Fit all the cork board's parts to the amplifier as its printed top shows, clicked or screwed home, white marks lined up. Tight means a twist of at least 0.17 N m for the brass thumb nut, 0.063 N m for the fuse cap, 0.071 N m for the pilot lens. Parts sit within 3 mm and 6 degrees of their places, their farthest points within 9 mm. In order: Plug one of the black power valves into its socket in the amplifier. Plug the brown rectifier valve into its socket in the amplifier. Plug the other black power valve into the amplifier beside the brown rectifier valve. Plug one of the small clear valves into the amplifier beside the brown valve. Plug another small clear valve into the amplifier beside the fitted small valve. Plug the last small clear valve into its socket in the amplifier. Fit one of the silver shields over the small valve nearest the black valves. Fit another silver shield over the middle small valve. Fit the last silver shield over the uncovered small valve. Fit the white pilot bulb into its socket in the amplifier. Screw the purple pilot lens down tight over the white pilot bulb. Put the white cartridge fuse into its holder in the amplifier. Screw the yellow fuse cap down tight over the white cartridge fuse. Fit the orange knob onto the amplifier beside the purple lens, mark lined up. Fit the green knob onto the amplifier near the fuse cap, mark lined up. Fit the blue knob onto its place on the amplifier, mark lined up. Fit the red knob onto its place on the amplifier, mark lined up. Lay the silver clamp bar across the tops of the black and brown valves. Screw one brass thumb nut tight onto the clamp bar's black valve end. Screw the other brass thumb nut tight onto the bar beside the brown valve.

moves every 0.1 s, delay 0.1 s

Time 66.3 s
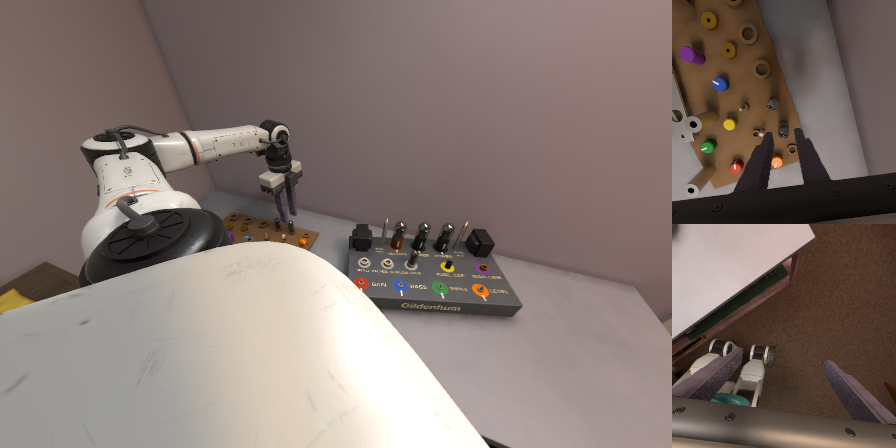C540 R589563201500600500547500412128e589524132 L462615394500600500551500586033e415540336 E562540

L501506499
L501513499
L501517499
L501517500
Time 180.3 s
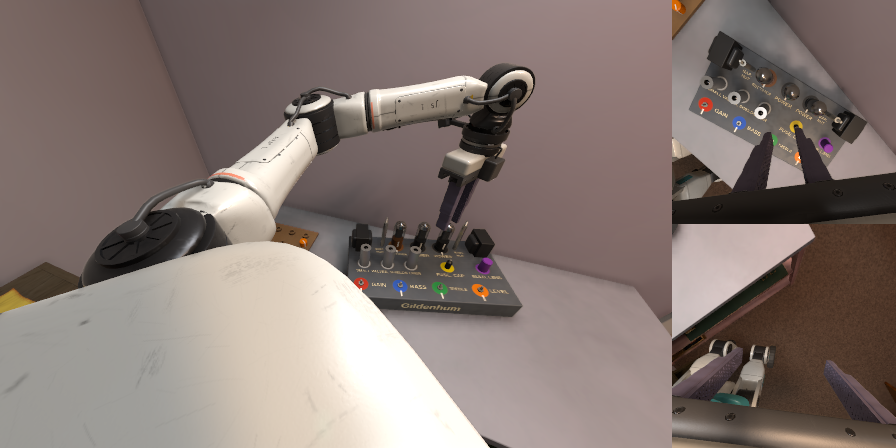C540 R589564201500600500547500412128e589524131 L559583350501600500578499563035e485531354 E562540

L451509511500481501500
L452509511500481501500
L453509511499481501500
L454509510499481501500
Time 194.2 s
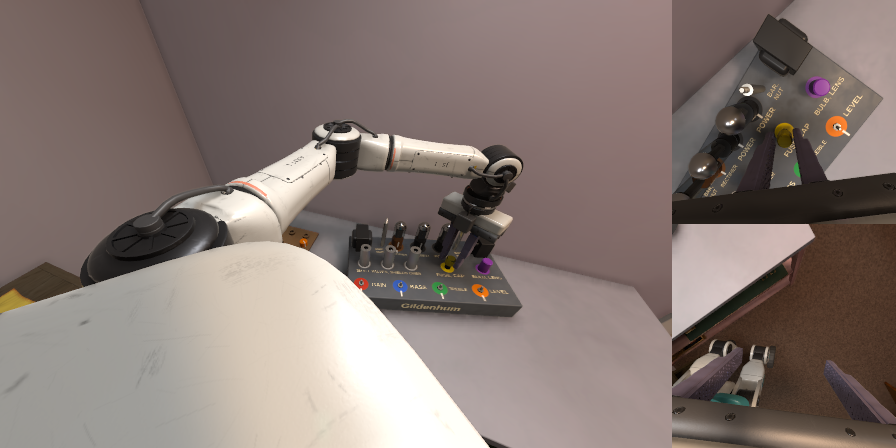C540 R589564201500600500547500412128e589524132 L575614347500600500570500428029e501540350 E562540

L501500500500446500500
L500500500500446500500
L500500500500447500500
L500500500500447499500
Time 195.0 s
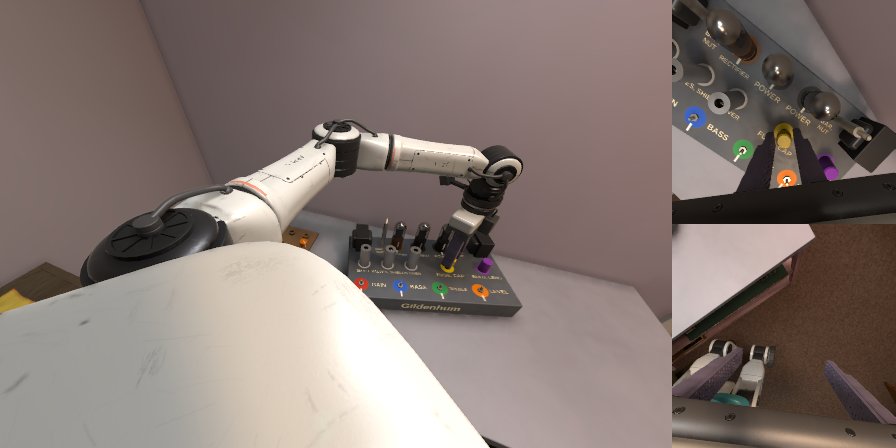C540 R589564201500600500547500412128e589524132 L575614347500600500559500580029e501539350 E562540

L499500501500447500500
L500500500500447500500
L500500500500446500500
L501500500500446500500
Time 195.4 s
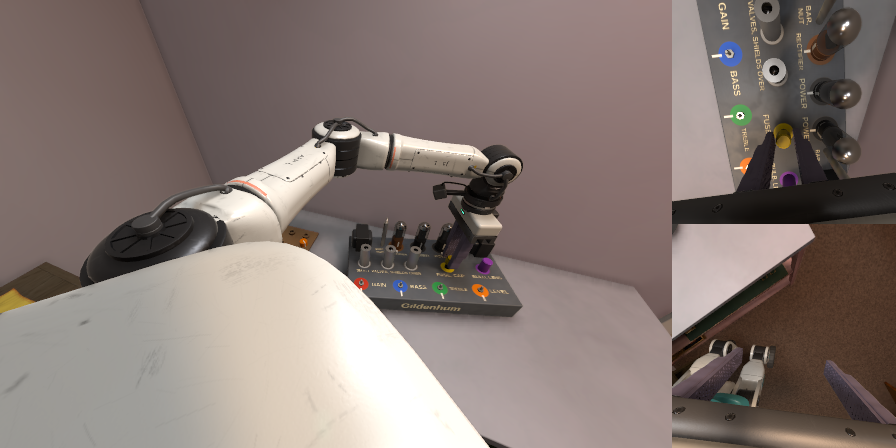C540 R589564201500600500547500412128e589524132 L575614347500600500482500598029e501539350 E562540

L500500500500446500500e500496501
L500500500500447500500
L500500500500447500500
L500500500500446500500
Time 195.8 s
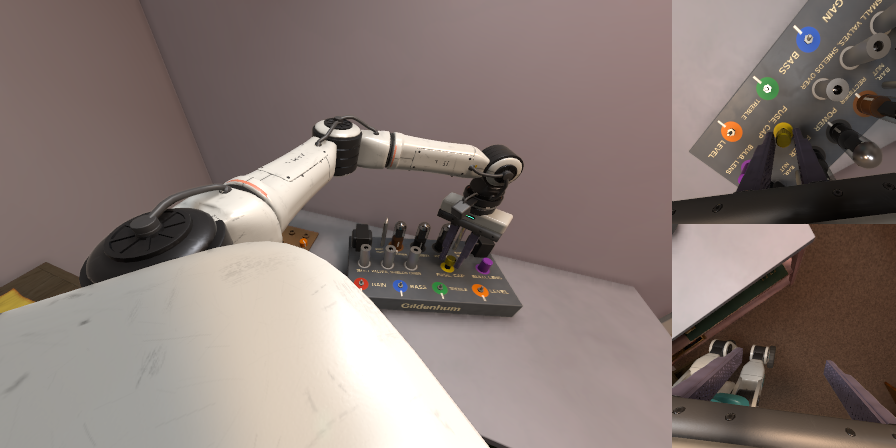C540 R589564201500600500547500412128e589524132 L575614347500600500422500563029e501538350 E562540

L500500500500446500500
L500500500500446500500
L500500500500447500500
L500500500500447500500
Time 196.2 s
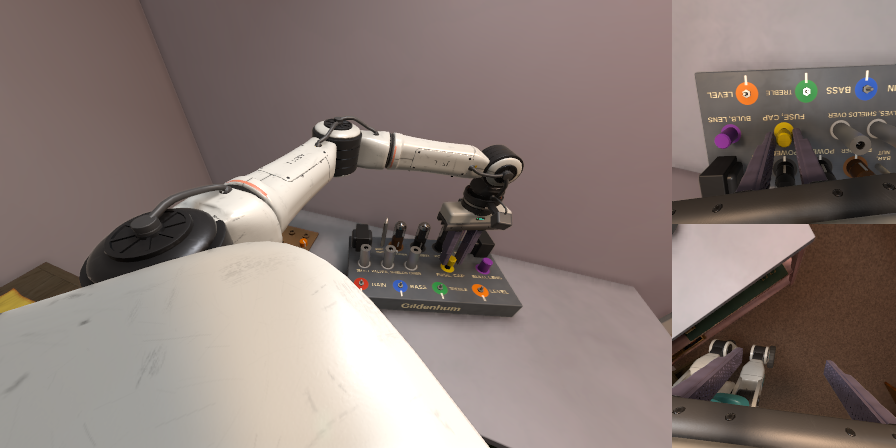C540 R589564201500600500547500412128e589524132 L575614347500600500403500475029e501539350 E562540

L499500500500446500500
L500500500500446500500e501497500
L500500500499450500471
L500500500499467500500
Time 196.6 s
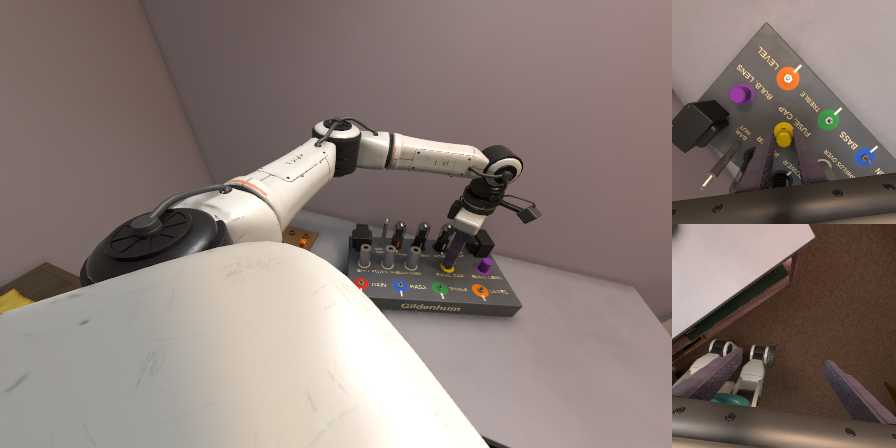C540 R589564201500600500547500412128e589524132 L575614347500600500451500413029e501539350 E562540

L500501500500486500500
L501500500500496500500
hold
hold
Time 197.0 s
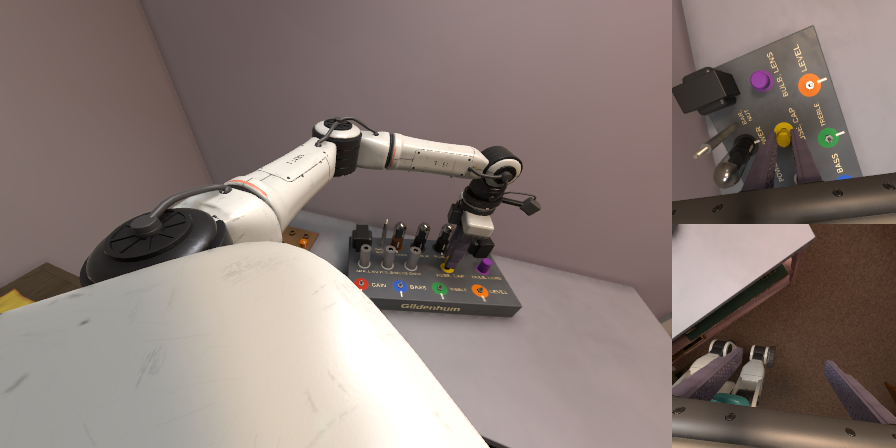C540 R589564201500600500547500412128e589524132 L575614347500600500471500404022e501539350 E562540

hold
hold
L500501501500508500500
L500501500500518500500
L500501500500533500500
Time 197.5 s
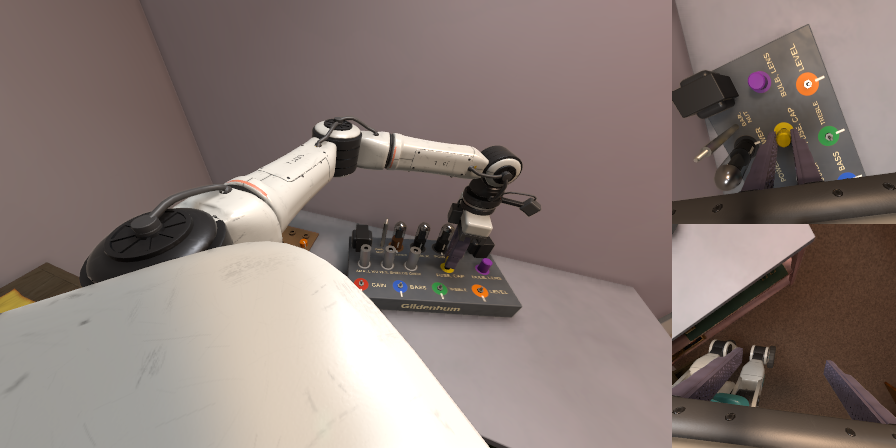C540 R589564201500600500547500412128e589524132 L575614347500600500459500409022e501539350 E562540

L501501500500546500500
L501501500500552500500
L500501500500553500500
L500501500500552500500
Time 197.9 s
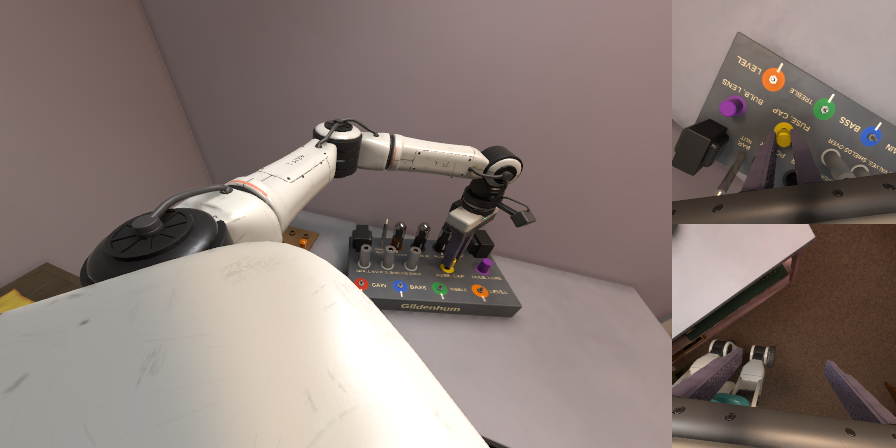C540 R589564201500600500547500412128e589524132 L575614347500600500408500461022e501540349 E562540

L500501500500552500500
L500501500500553500500e500497501
L500501500500553499500
L500501500500553500500
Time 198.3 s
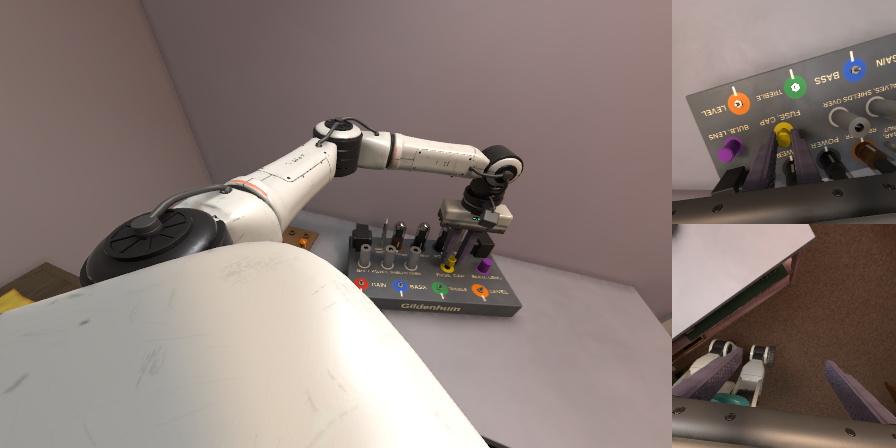C540 R589564201500600500547500412128e590524132 L575614347500600500404500530022e501539349 E562540

L500501500500553500500
L500501500500553499500
L499501500500552499500
L499501500500552500500
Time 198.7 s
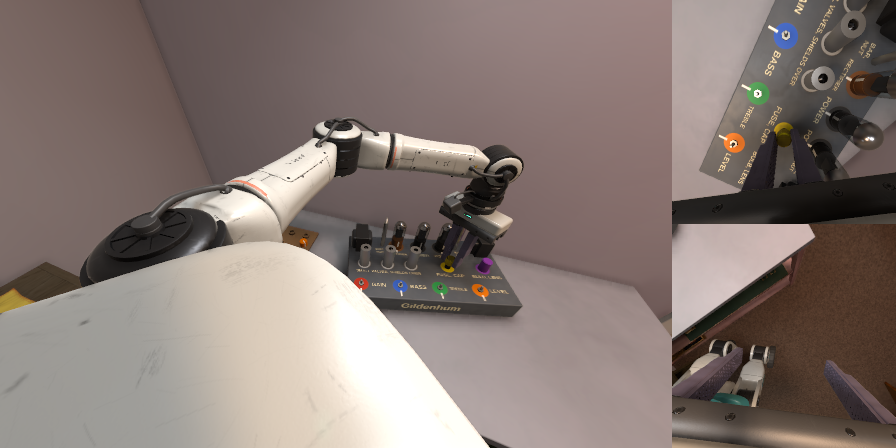C540 R589564201500600500547500412128e589524132 L576614347500600500455500589022e501539349 E562540

L499501500500553500500
L499501500500553500500
L499501501500552500500
L499501501500552500500e500496501
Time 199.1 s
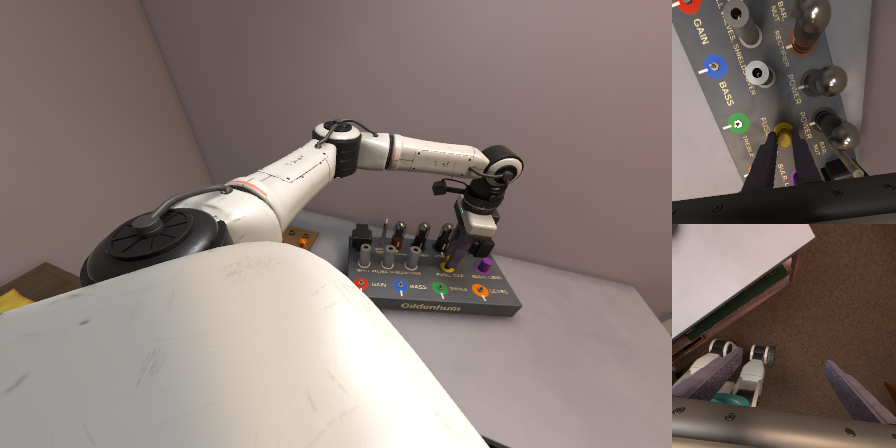C540 R589564201500600500547500412128e589524132 L576614347500600500533500594022e501540350 E562540

L499501501500553500500
L499501501500553500500
L499500501500552500500
L500500501500552500500
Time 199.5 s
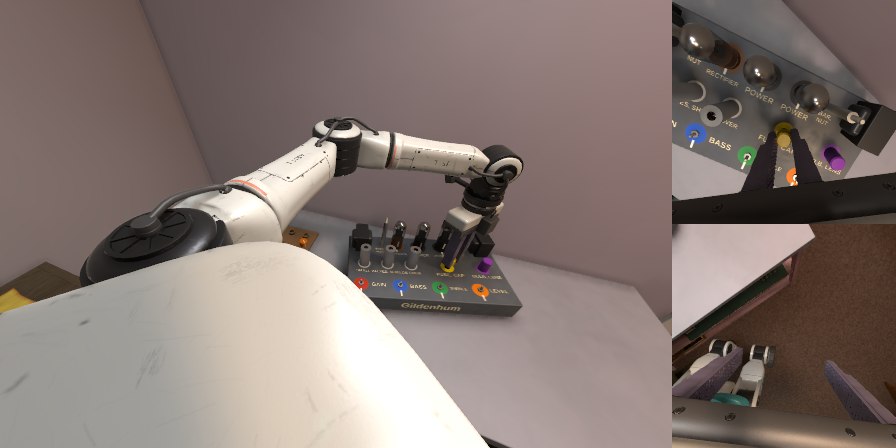C540 R589564201500600500547500412128e589524132 L575614347500600500595500533022e501539350 E562540

L500500501501553500500
L500500501501553500500
L500500501500553500500
L500500501500553500500
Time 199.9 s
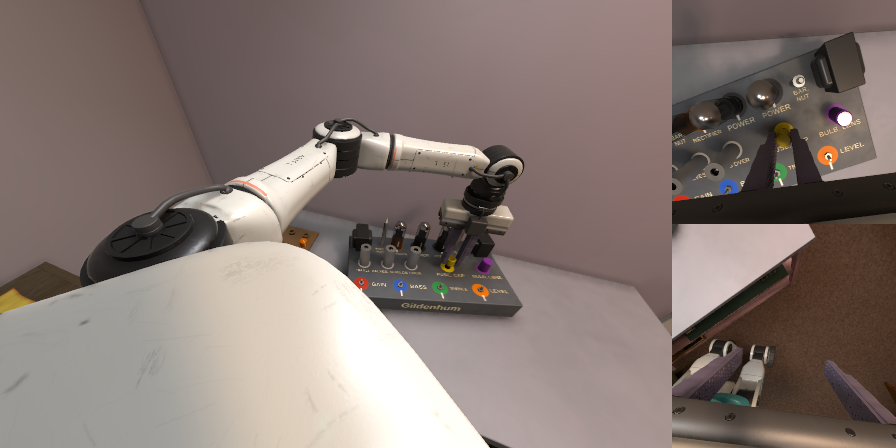C540 R589563201500600500547500412128e589524132 L575614347500600500589500454022e501540350 E562540

L500500501500552499500
L500500501500552500500
L500500500500550500510
L500500500500532500507
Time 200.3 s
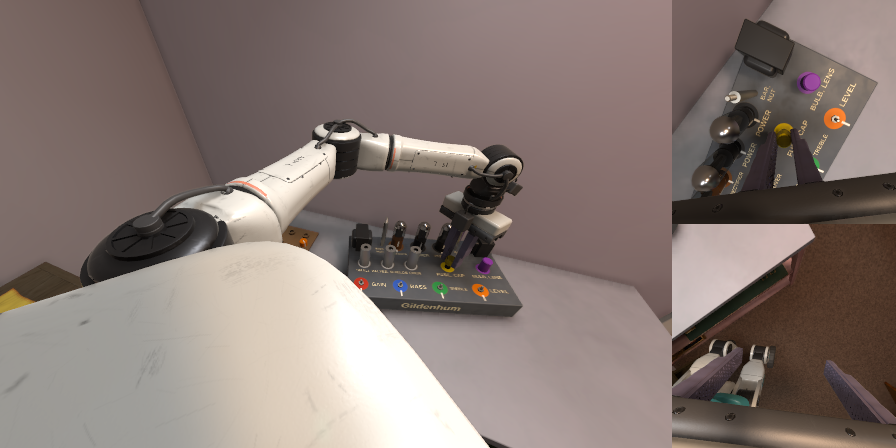C540 R589564201500600500547500412128e589524132 L575614347500600500532500405023e501540350 E562540

hold
hold
L500500500
hold
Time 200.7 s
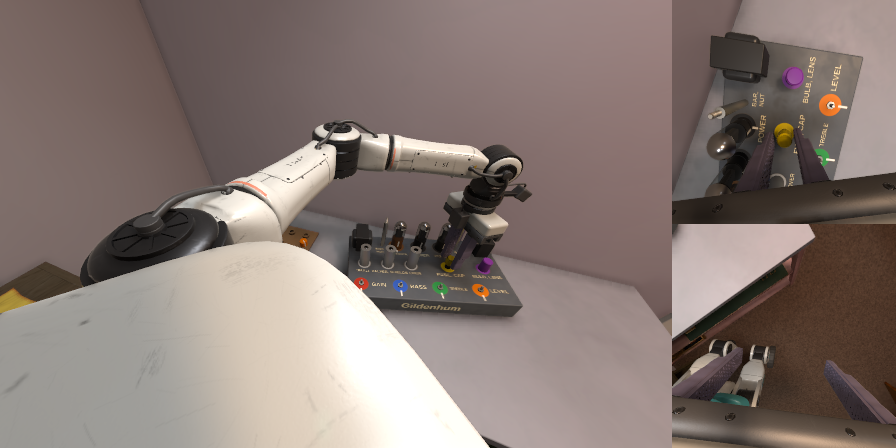C540 R589563201500600500547500412128e590524132 L575614347500600500523500403029e501540350 E562540

hold
hold
L500500500500497500500
L500500500500479500500e501496500
L500500500500460500500
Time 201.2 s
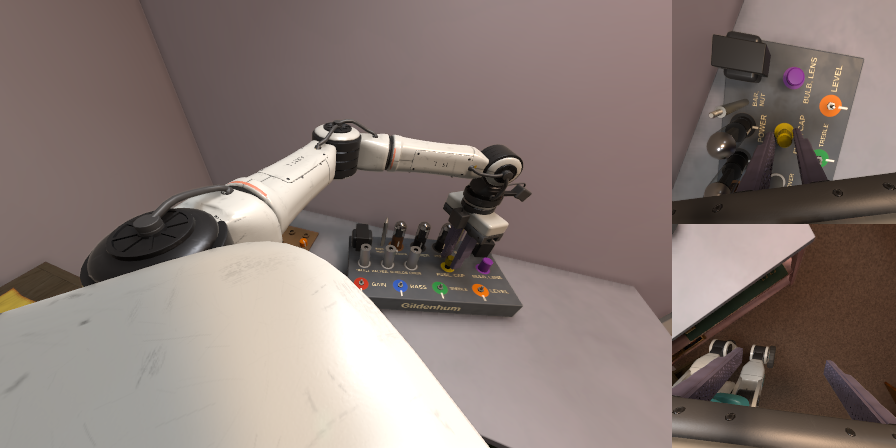C540 R589564201500600500547500412128e589524132 L575614347500600500535500406029e501540350 E562540

L500500500500452500500
L500500500500450500500
L500500500500450500500
L500500500500450500500
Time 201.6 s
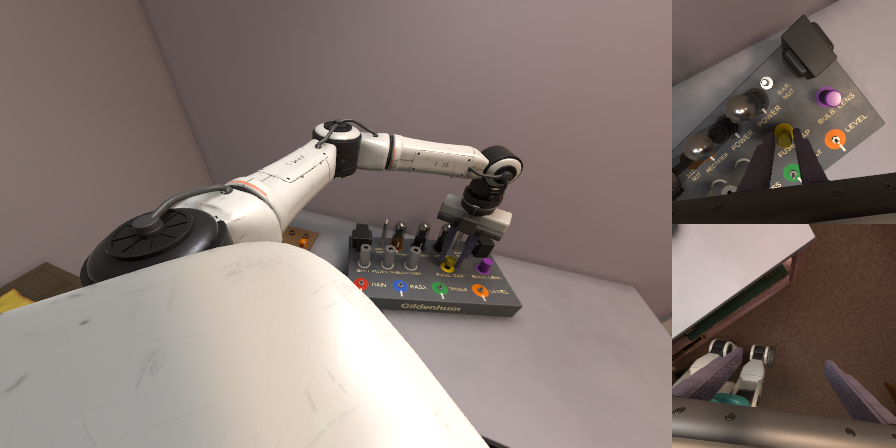C540 R589564201500600500547500412128e589524132 L575614347500600500590500455029e501540350 E562540

L500500500500450500500
L500500500500450500500
L500500500500450500500e501497500
L500500500500450500500
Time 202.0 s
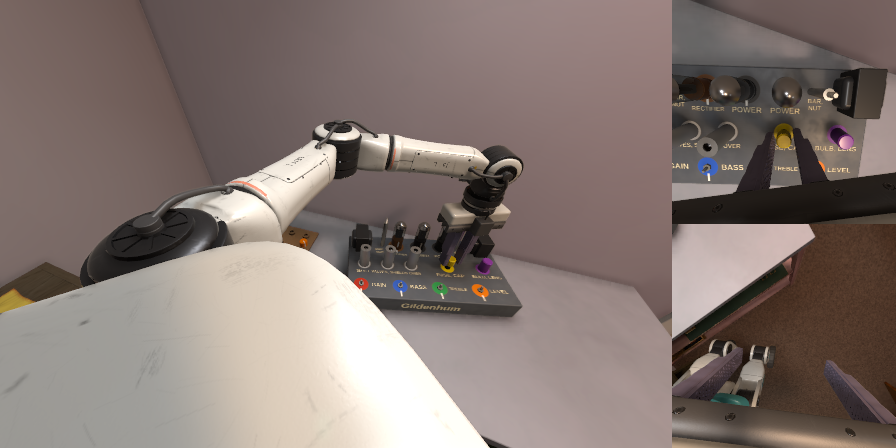C540 R589564201500600500547500412128e589524132 L575614347500600500595500530029e501539349 E562540

L500499500500450500500
L500500500500453500471
L500500500500469500500
L500500500500487499500
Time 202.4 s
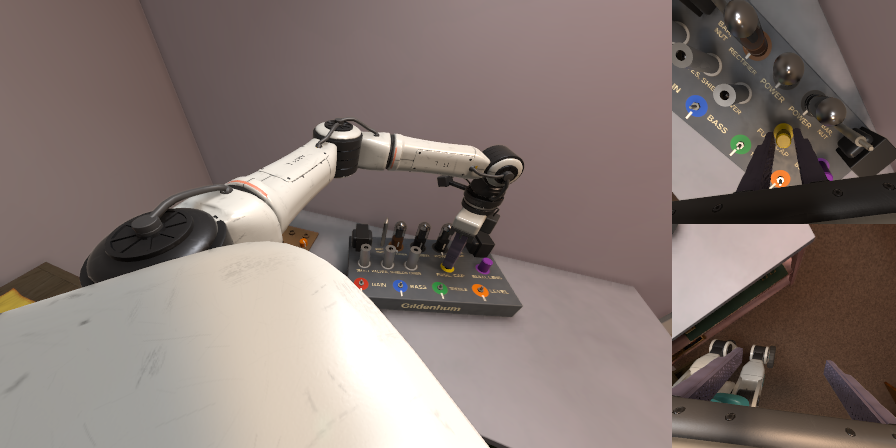C540 R589564201500600500547500412128e589524132 L575614347499600500559500581029e501539349 E562540

L500500500500496499500
hold
hold
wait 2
L500500500500508500500
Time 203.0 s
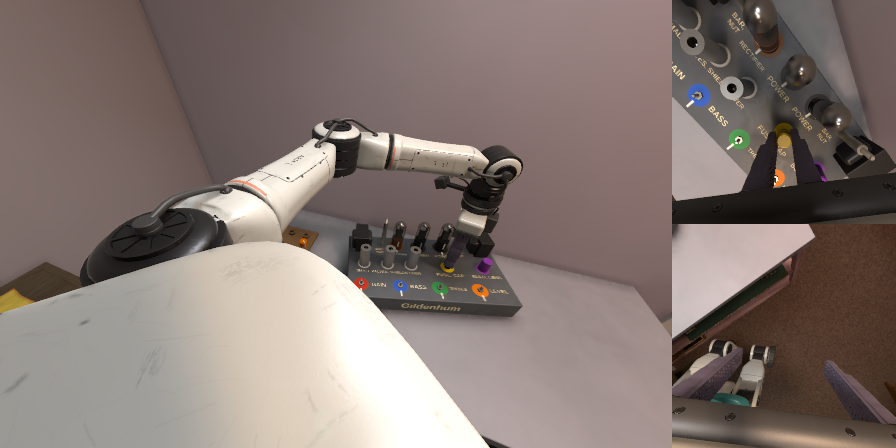C540 R589564201500600500547500412128e589524132 L575614347500600500556500583021e501539350 E562540

L500501500500518500500
L500501500500532500500
L500501501500543500500
L500501500500548500500
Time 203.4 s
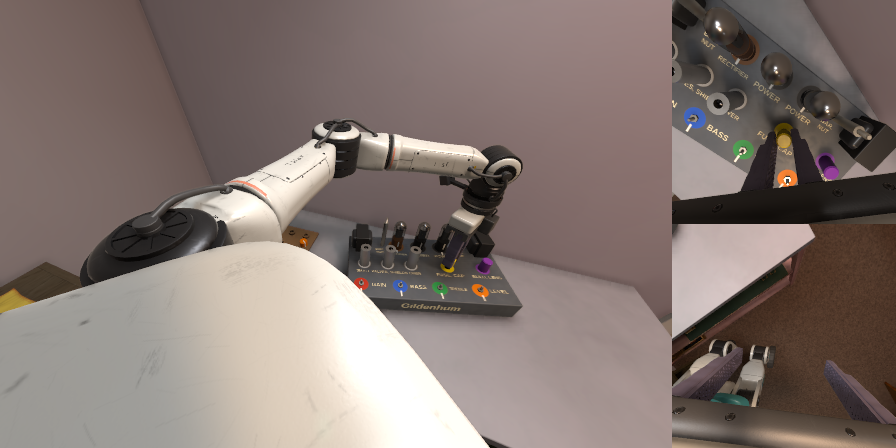C540 R589564201500600500547500412128e590524132 L575614347500600500586500552022e501540350 E562540

L500501500500549500500
L500500500500550500500
L500500500500549500500e500497500
L500500500501549500500
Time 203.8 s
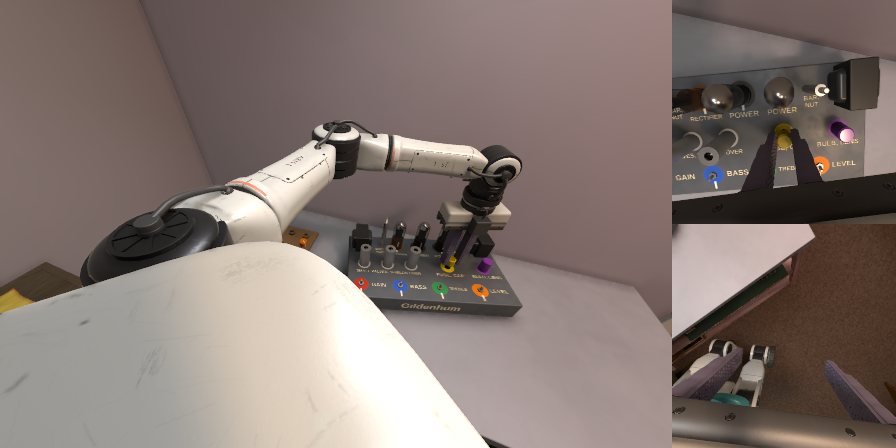C540 R589564201500600500547500412128e589524132 L575614347500600499598500482023e501540350 E562540

L500500499501546500500
L499500500500529500500
hold
L500500500
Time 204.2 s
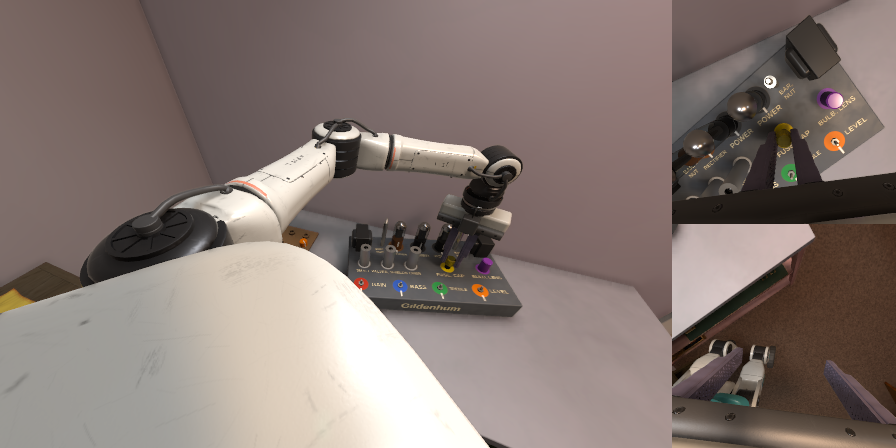C540 R589564201500600500547500412128e589524132 L575614347500600500581500442022e500540350 E562540

hold
L500500500500503500500
L500500500500509500500
L500500500500517500500
L499500500500525500500
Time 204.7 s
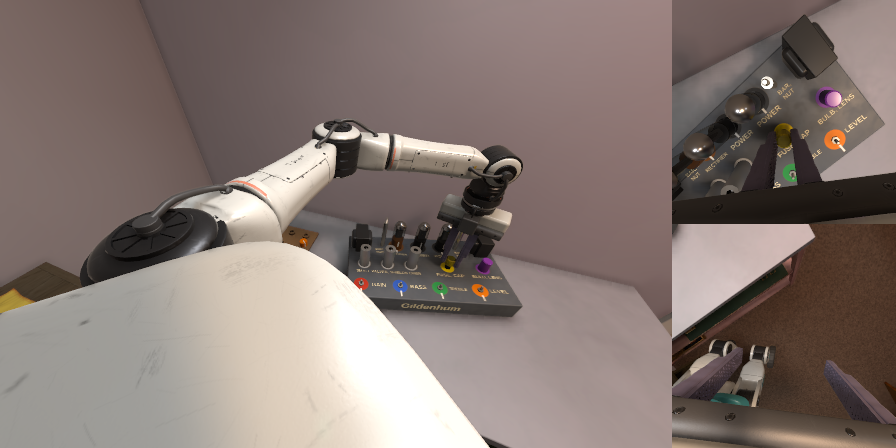C540 R589564201500600500547500412128e589524132 L575614347500600500579500438022e501540350 E562540

L499500500500528500500
L500500501500519500500
L500500501
hold
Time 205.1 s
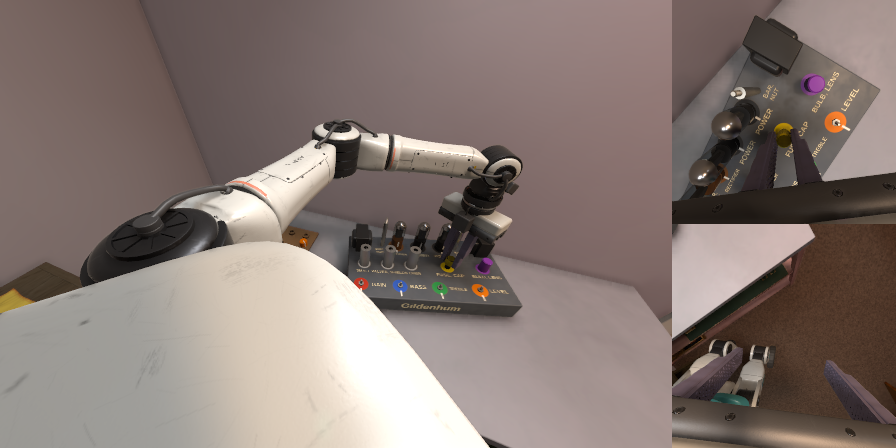C540 R589564201500600500547500412128e589524132 L575614347500600499553500415022e501540350 E562540

hold
L500500500500508500500
L500500500500516500500
L499500500500522500500
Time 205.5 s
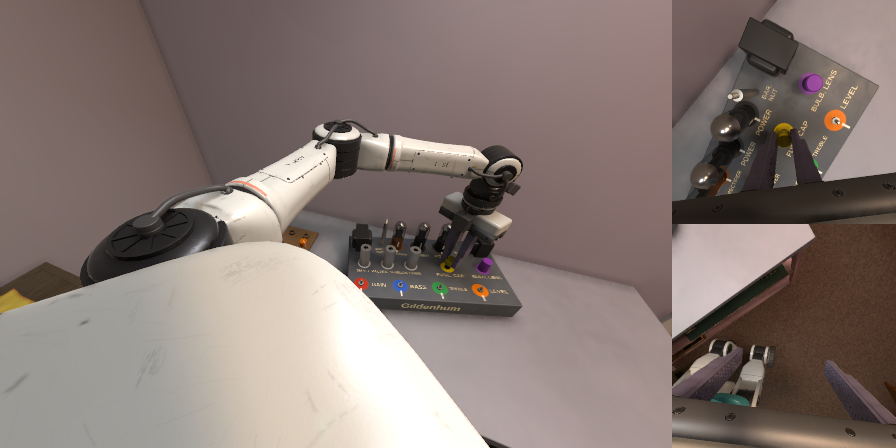C540 R589564201500600500547500412128e589524132 L575614347500600500546500411022e501540350 E562540

L499500500501523500500
L500500501501516500500
hold
hold
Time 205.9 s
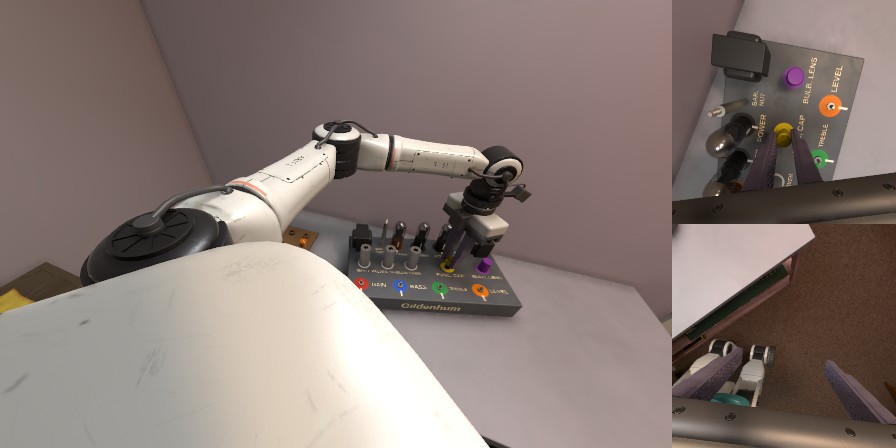C540 R589564201500600500547500412128e589524132 L575614347500600500523500403022e501540350 E562540

L500500501500500500510
L500500501500500500508
hold
hold
hold
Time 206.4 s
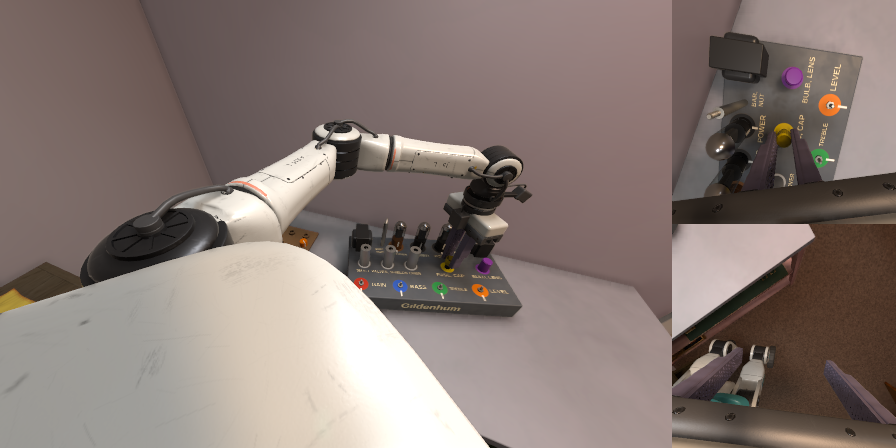C540 R589564201500600500547500412128e589524132 L575614347500600500522500403031e501540350 E562540

hold
L500500499
hold
hold
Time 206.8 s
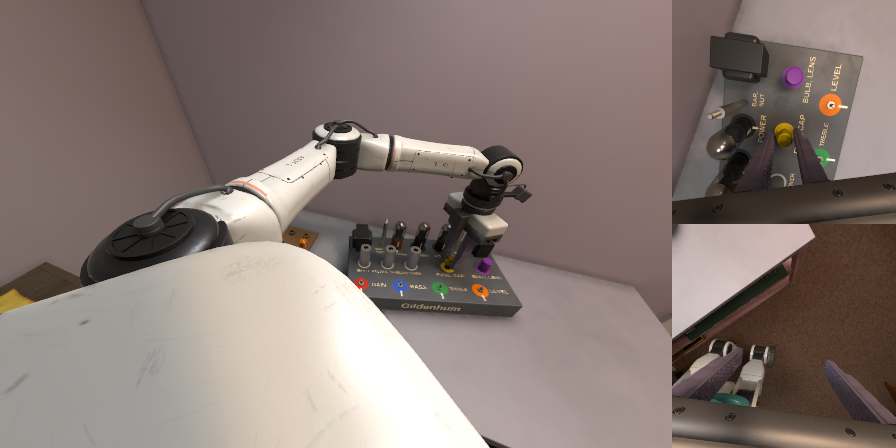C540 R589564201500600500547500412128e589524132 L575614347500600500522500403030e501540350 E562540

hold
L500494500
L500485500
L500472500500498500500
L500462500500496500507
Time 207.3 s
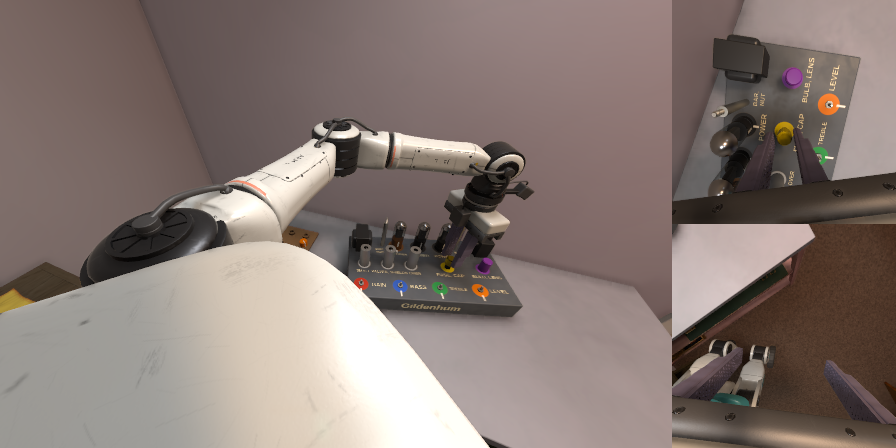C540 R589564201500600500547500412128e589524132 L575609347500600500523500403030e500537350 E562540

L500456500500494500500
L499454500500492500500e501477498
L498461500500493500500
L494471502500494501500
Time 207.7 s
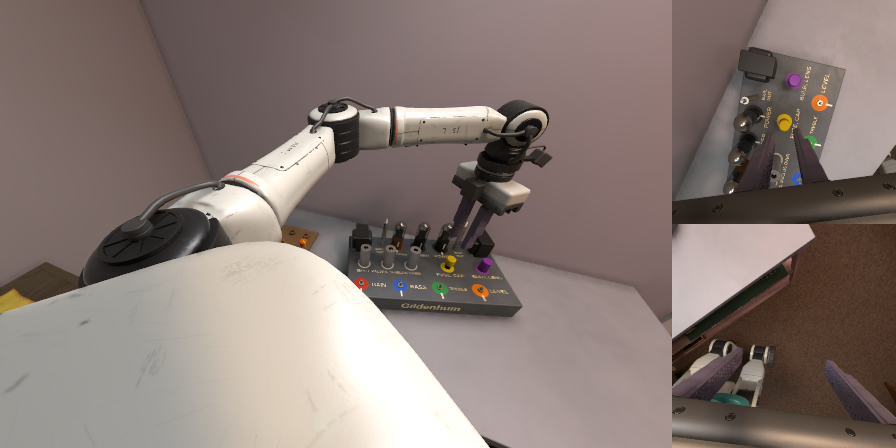C540 R589564201500600500547500412128e589524132 L575590347501600500532500405037e500529349 E562540

L481482506500493501500
L468490511500492500500
L458498514499491500500
L452504516499489500500
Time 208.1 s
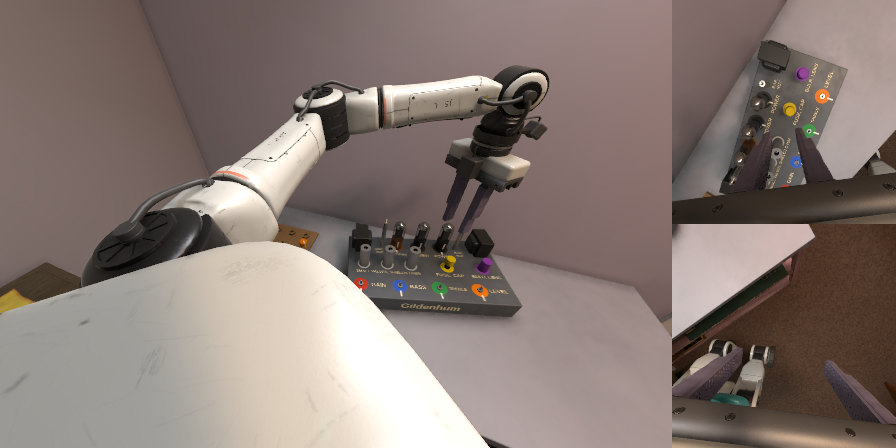C540 R589564201500600500547500412128e589524132 L567583350500600501541501409037e493527352 E562540

L451508517500488500500
L451508517500487501500
L451508516499487501500
L450508516499487501500
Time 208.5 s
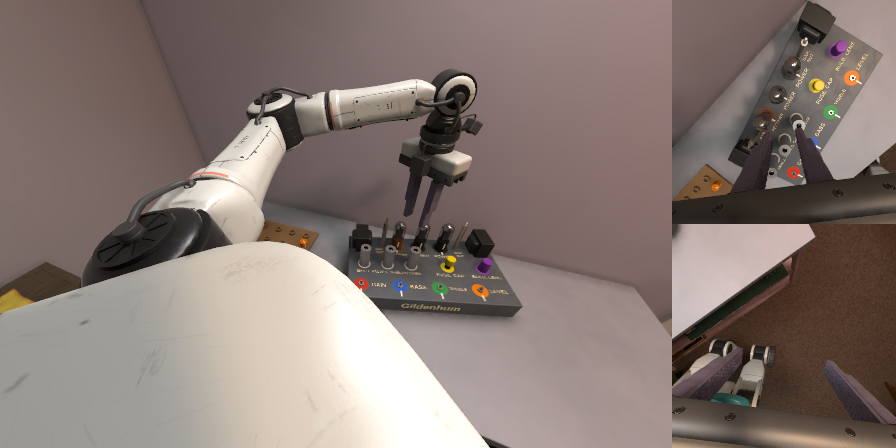C540 R589564201500600500547500412128e589524132 L543586358501600500559500419037e466532356 E562540

L450509516500487501500
L451508516500487501500
L451508517500487501500
L451508517500487500500
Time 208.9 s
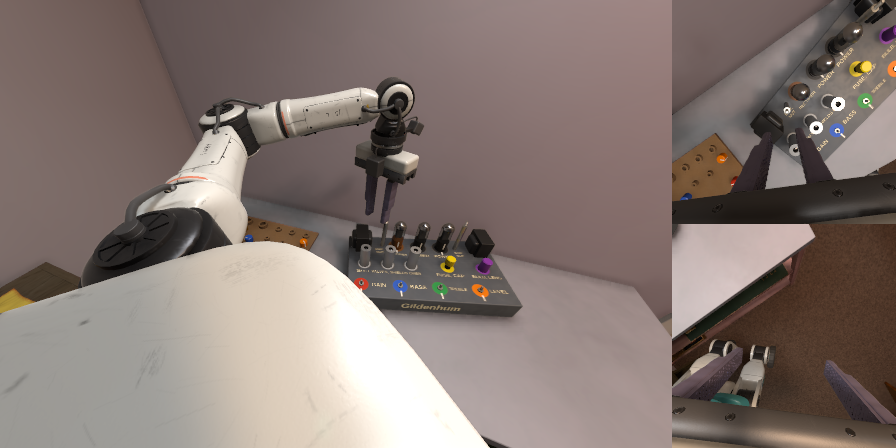C540 R589564201500600500547500412128e589524132 L521590365500600500574500433037e446536353 E562540

L451508516500487500500
L451508516500487501500
L451508517500487501500
L451508517500488500500e468510480
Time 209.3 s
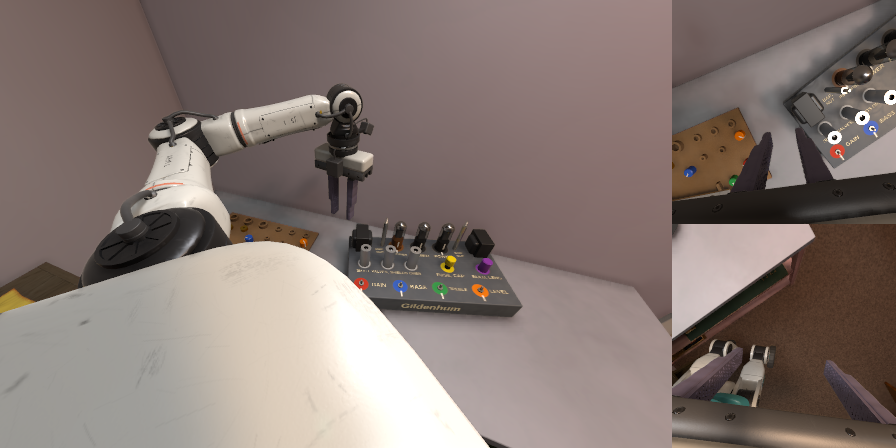C540 R589564201500600500547500412128e589524132 L499594372500600500586500449037e428539345 E562540

Re499499500 L452510516500488500500e472511478
L454513515500489501500e475510480
L463517512500491501500e480504483
L474522509500492501500e487503488
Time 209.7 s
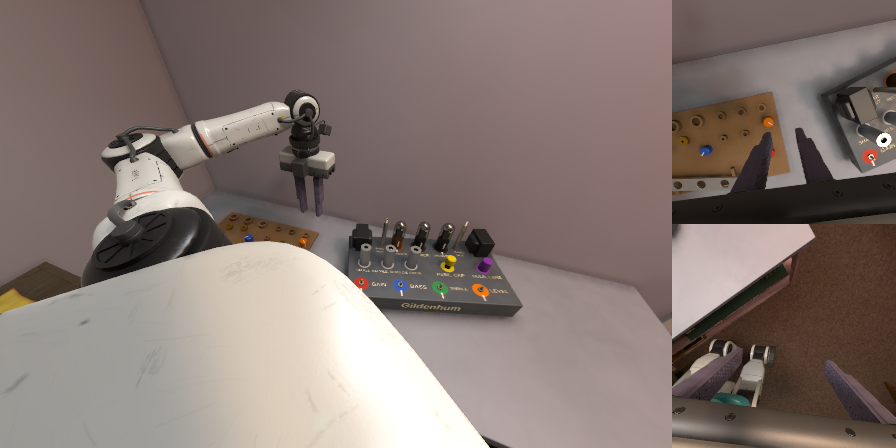C540 R589564202500600500547500412128e589524131 L479599378501600500594499465037e416543337 E562540

L487531505500493501500
L496538502500493500500
L499540500501493500500
L500538500501494500500
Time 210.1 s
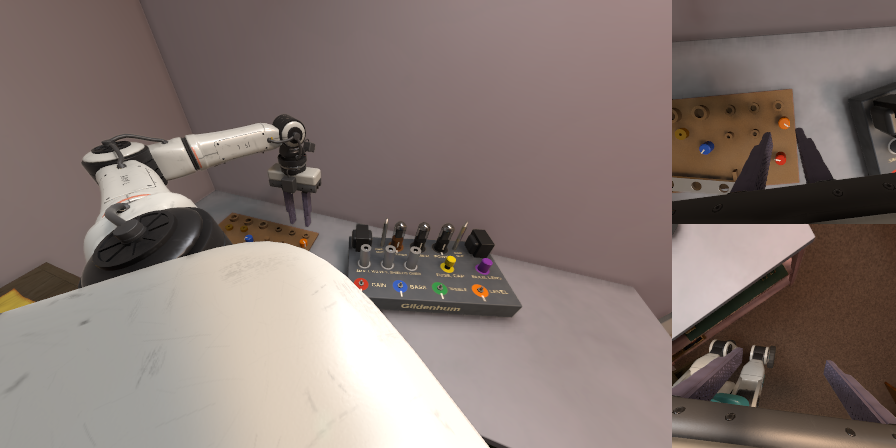C540 R589564201500600500547500412128e589524131 L474613380500600500597500476037e414543335 E562540

L501529500500496500500
L501518501500497500500
L501508500
L500502500
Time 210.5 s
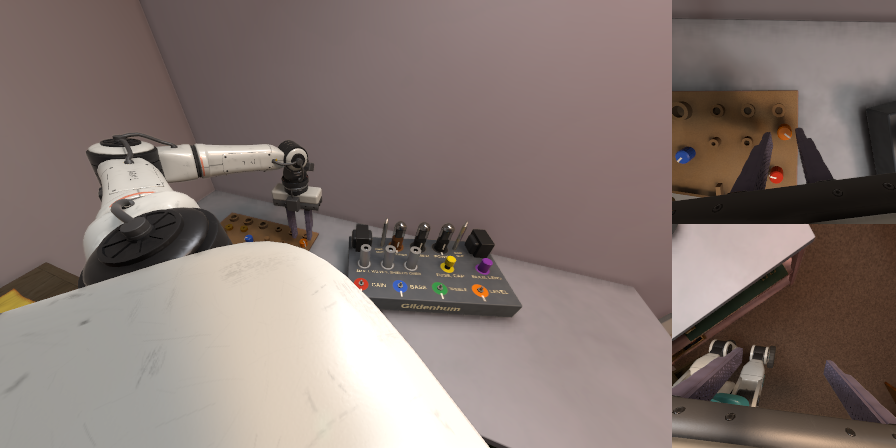C540 R589564201500600500547500412128e589524131 L474625380500600500598500482037e416542336 E562540

hold
L500500500
L500501500
L500508499e499504499
L500515499
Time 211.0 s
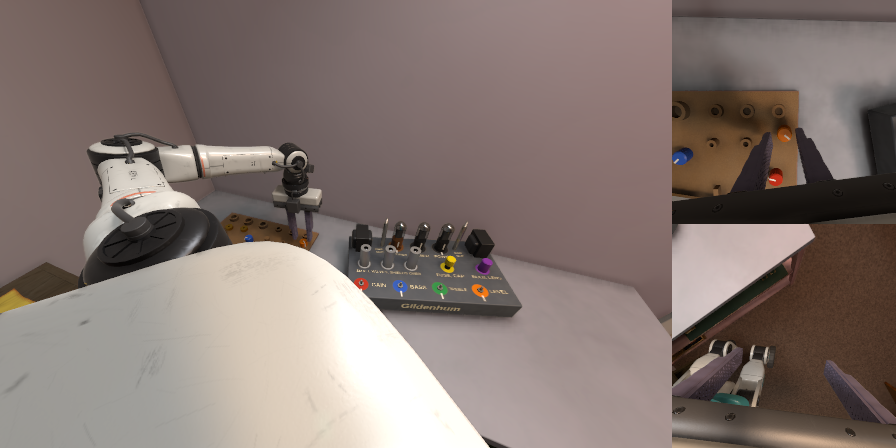C540 R589564201500600500547500412128e589524132 L474625380500600500598500481037e415543336 E562540

L500515500
L500511500
L500506500
hold
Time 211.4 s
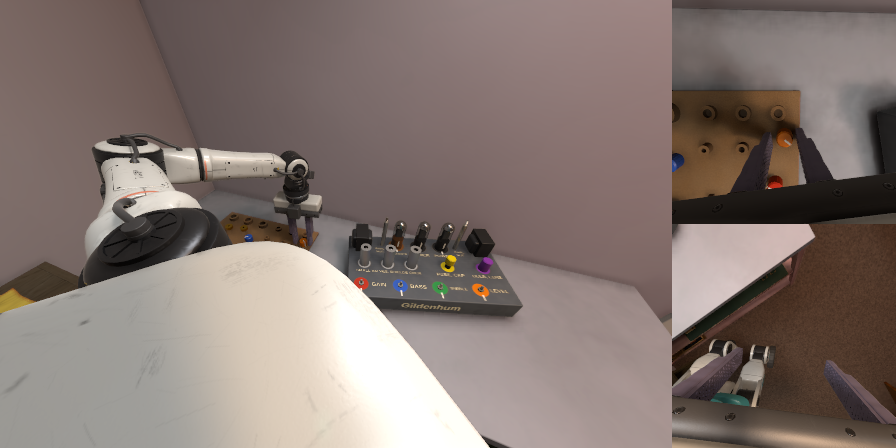C540 R589563201500600500547500412128e589524132 L474630380500600500598500481037e416542337 E562540

hold
L500500500500500500463
hold
hold
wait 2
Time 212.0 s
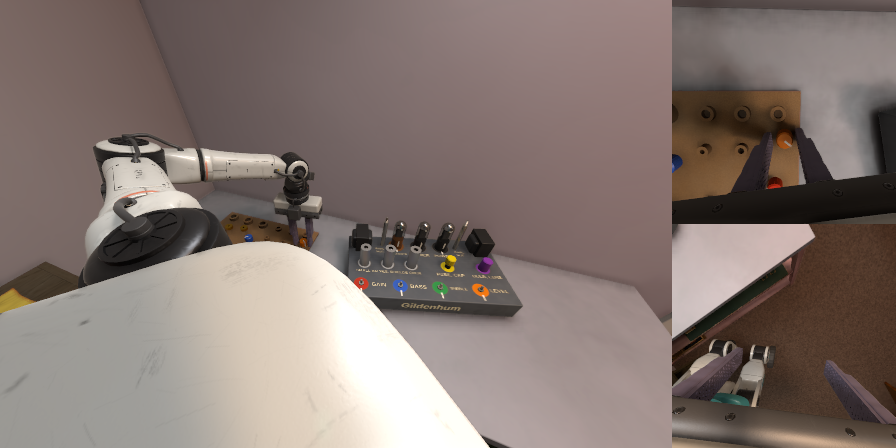C540 R589563201500600500547500412128e589524132 L474631380500600500598500481026e416542337 E562540

hold
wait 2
L500494500
L500485500
L500471500500502500500
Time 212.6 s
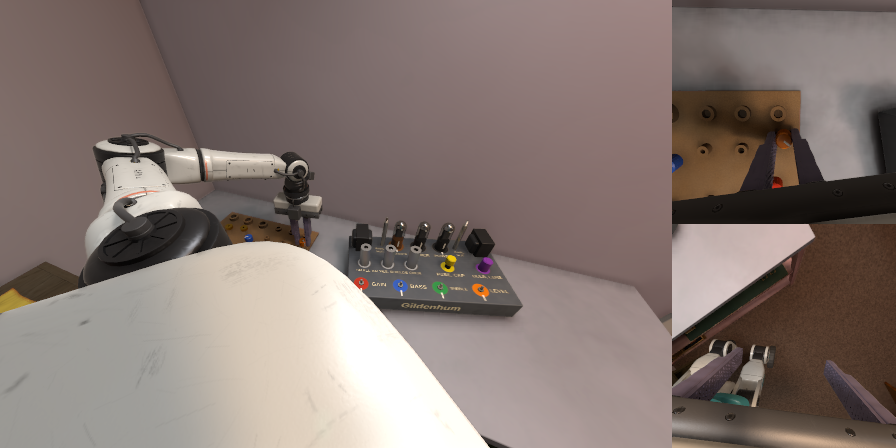C540 R589563201500600500547500412128e589524132 L474629380500600500598500481024e416542336 E562540

L500461500500503500500
L500456499500503500500e495503495
L501457499500504500500e498504498
L507465497499504500500
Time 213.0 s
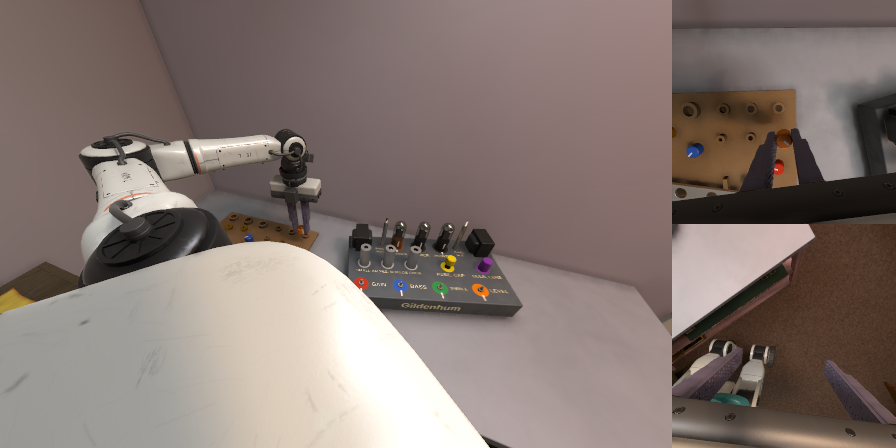C540 R589564201500600500547500412128e589524132 L474612380500600501597500477024e414543334 E562540

L515474493499503501500
L529482488500504501500
L541488482500505500500
L548493478500506500500
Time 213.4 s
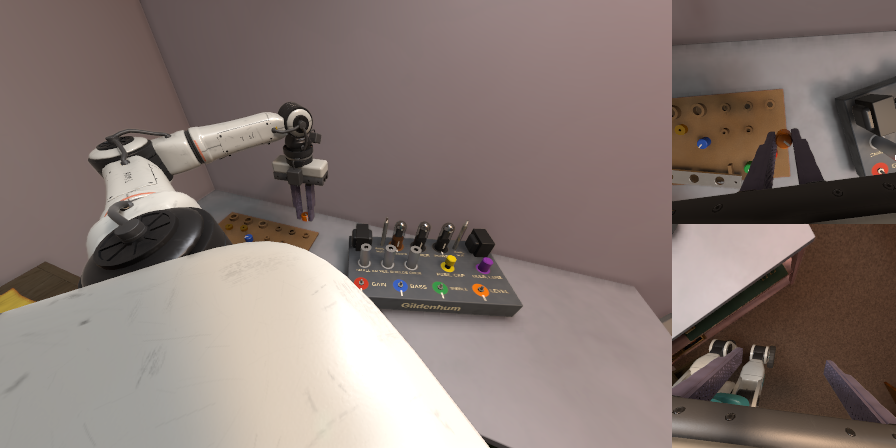C540 R589563201500600500547500412128e589524132 L481601377500600500596500472024e418542338 E562540

L549497478500506500500
L549498478499506499500
L550497478499506499500
L550497478500507499500
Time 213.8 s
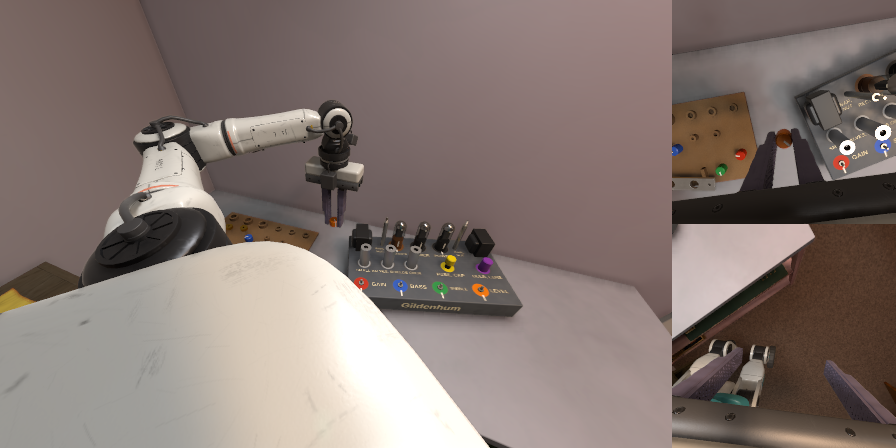C540 R589563201500600500547500412128e589524132 L502599367499600500593501464024e431539347 E562540

L549498477500507499500e541492515
L549497478500507499500e544488512
L549497478500507500500e547490511
L549497478500506500500e548494508
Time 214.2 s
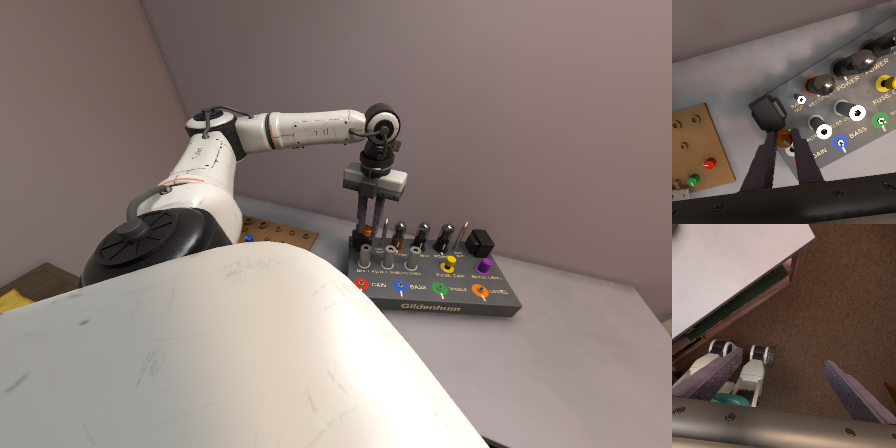C540 R589564201500600500547500412128e589524132 L524599357500600500589500454024e450535354 E562540

L549498478499506499500e548494504
L549497478500507499500e549492500
L549496478500507499500
L549497478500506499500
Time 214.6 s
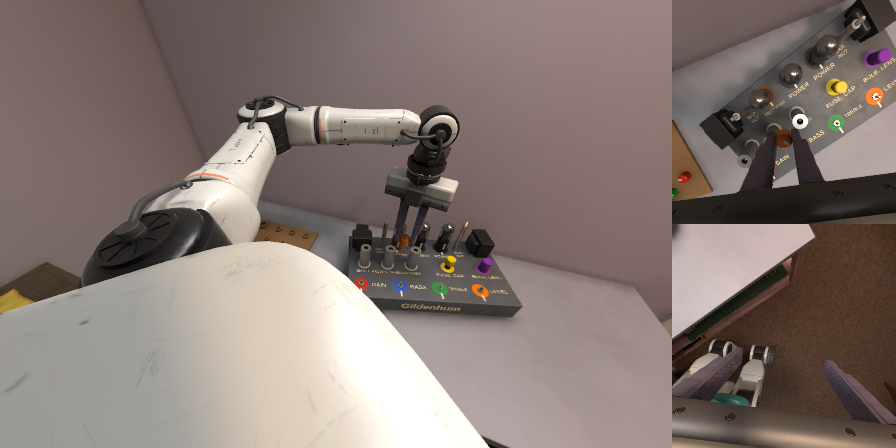C540 R589563201500600500547500412128e589524132 L549597347499600500583501444024e478531356 E562540

L549497478500506499500
L549497478500506499500
L549498478500506499500
L548501479500506499500
